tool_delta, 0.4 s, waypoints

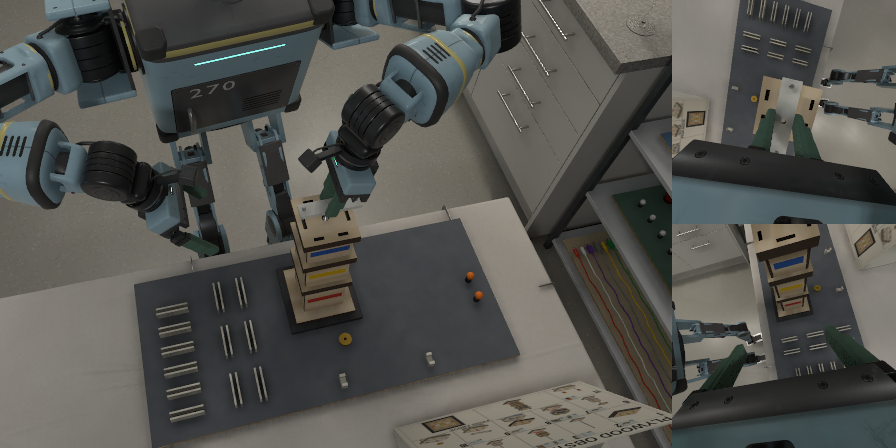R -169 904 569, 55 82 14, 26 -1 -96, 110. L 46 859 585, -25 97 -8, -27 1 96, 25. Base. Camera 1250, 6 84 53, 100 -7 0

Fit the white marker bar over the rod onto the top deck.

R500500501501500500500 L499507515499501500475 B500500500
